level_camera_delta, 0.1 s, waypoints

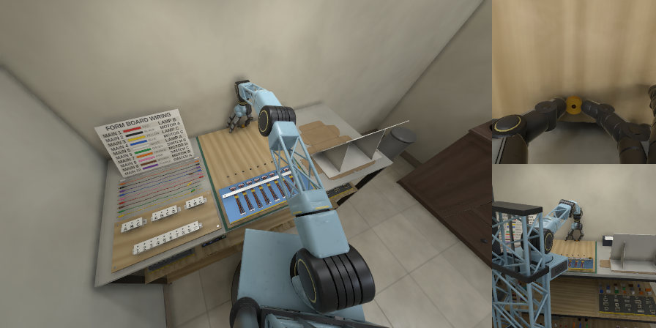R -20 793 935, -1 100 0, -93 -1 -37, 19, tips 0 -22 175, 30 106 171, 0 20 178, -30 106 170. Base. Head 7 54. Camera 828, 0 81 59, 100 0 0

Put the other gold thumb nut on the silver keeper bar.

R499469492500490500486t500509497i500495503m500487496r500490506 B500500500 E496497
